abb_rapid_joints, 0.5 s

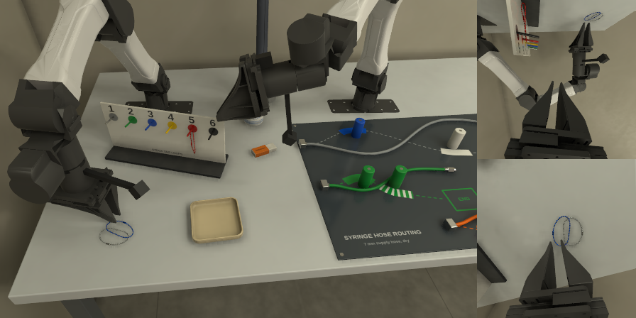R joints -9 35 80 67 89 93, 474 -321 29, -3 2 -100, 98 -21 -4, 16. L joints 40 13 105 -5 42 -29, 367 -105 187, -1 -97 -26, 98 -6 19, 12. Camera 902 -90 566, -74 2 -67, 2 100 1
T_ROB_R: MoveAbsJ [-9.2,35.0,79.8,67.3,89.4,92.8], vmax, fine, tool0;
T_ROB_R: g_MoveTo 15.9;
T_ROB_L: MoveAbsJ [40.0,12.7,105.0,-4.8,41.7,-29.0], vmax, fine, tool0;
T_ROB_L: g_MoveTo 12.0;

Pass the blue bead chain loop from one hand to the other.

T_ROB_R: MoveAbsJ [-9.1,36.0,82.0,64.5,90.0,93.7], vmax, fine, tool0;
